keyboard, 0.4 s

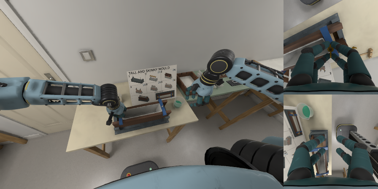R 267 398 290, 0 100 0, 23 0 -97, 28, tips 19 -22 131, 19 22 131, -19 22 131, -19 -22 131. L -133 494 267, -4 98 19, -98 -7 18, 0, tips 19 6 130, 19 -9 131, -19 -7 131, -19 8 131. Base. Head -13 50. Camera 1574, 0 77 64, 100 0 0

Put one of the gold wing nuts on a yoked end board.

L> f3 w1
